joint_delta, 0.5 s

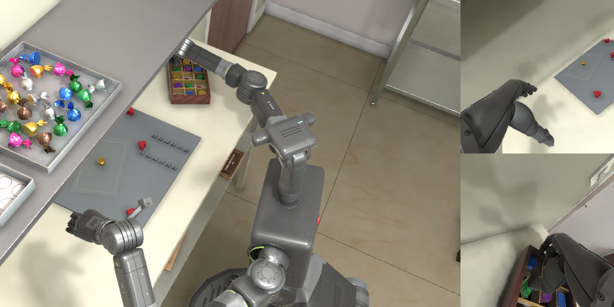R joints 90 59 -76 43 42 -69 64, 574 -716 40, 4 -13 -99, 29 -95 14, 15, tips 17 26 107, 18 69 108, 7 43 72, -10 41 63, -22 39 58. L joints 99 58 -49 105 88 -88 30, 495 238 267, 6 -17 -98, -94 33 -11, 96, tips 15 12 123, 21 -106 124, 4 -106 125, -13 -107 122, -28 -104 102. Torso joints 207. Base. Camera 157 868 1495, 5 -63 -77, -96 -24 13

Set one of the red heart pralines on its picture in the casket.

R519484509461516489460501t500500500i500499500m500500501r500499502l500500501 B500500500
